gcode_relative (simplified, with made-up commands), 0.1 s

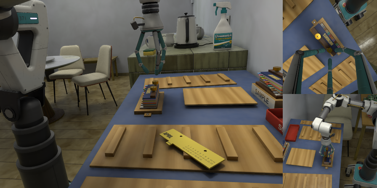R 446 197 919, 0 0 -100, -48 88 0, 40, tips 0 -26 199, 23 13 199, -22 13 199. Camera 606 -539 1084, -27 91 -32, 96 26 -8

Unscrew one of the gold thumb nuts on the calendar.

G91 G1 X0.5 Y0.4 Z-0.3 A-0.1 B0.0 C-2.8 S40.2
